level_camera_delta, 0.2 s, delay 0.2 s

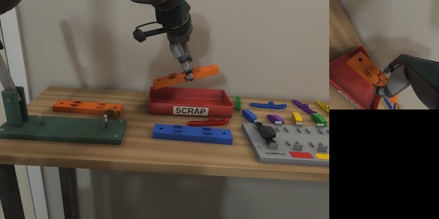R 75 199 699, 41 91 -2, 2 1 100, 24, tips 15 18 124, 16 69 125, 7 45 63. Camera 1080, 2 40 91, 100 -5 0

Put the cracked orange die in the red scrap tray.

R506510504501500499485t502528493i504474491m500500500
